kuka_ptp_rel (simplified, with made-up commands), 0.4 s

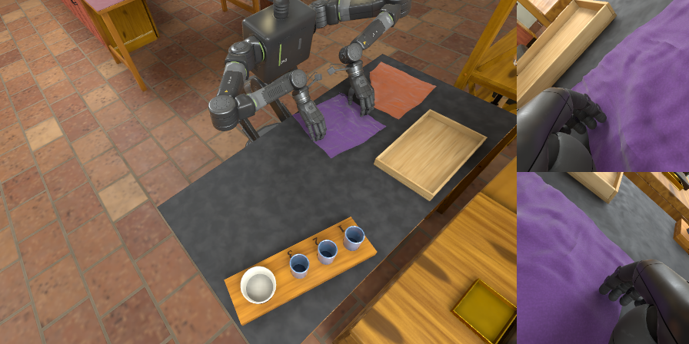R joints 98 52 -93 139 -131 90 -88, 418 -164 16, 3 0 -100, 100 -9 3, 69, tips 15 5 124, 21 89 126, 4 89 125, -12 90 122, -28 91 108. L joints 114 33 -109 126 54 -69 91, 452 53 16, 3 -1 -100, -97 22 -4, 70, tips 14 -5 124, 21 -89 125, 4 -89 125, -13 -90 122, -28 -92 108. Torso joints 196. Base. Camera 964 -788 892, -50 30 -81, 63 77 -10

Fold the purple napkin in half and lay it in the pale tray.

R: PTP_REL {A1 -0.03, A2 -0.14, A3 0.04, A4 -1.10, A5 -0.28, A6 -0.61, A7 -0.67}
R: GRIP(54.1)
R: SET_thumb({thumb_x -0.3, thumb_y 5.8, thumb_z -0.2})
R: SET_index({index_x 0.0, index_y -2.4, index_z -0.2})
R: SET_middle({middle_x 0.0, middle_y -5.9, middle_z 0.0})
R: SET_ring({ring_x 0.1, ring_y -5.6, ring_z 0.0})
R: SET_little({little_x 0.0, little_y -5.1, little_z 0.9})
L: PTP_REL {A1 -0.17, A2 -0.27, A3 0.12, A4 -1.43, A5 0.36, A6 0.63, A7 -1.01}
L: GRIP(51.5)
L: SET_thumb({thumb_x 0.1, thumb_y -7.2, thumb_z -0.6})
L: SET_index({index_x 0.0, index_y 5.3, index_z 0.0})
L: SET_middle({middle_x 0.0, middle_y 2.9, middle_z 0.0})
L: SET_ring({ring_x 0.0, ring_y 6.2, ring_z 0.0})
L: SET_little({little_x 0.7, little_y 5.4, little_z 1.2})
